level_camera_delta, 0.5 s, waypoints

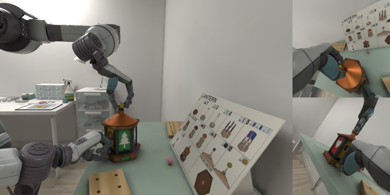R -156 340 579, 44 74 51, 48 -67 57, 0, tips 21 44 153, 24 73 155, 9 54 93. L -105 149 648, 1 100 -2, -83 0 -56, 27, tips 22 -34 153, 33 -81 155, 9 -81 155. Base. Camera 371, 0 18 98, 100 -2 0

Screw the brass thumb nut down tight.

R500504500499500500500t500500500i500495499m500500500 L499500502502500501479t500488498i499510499m499507499 B500500500
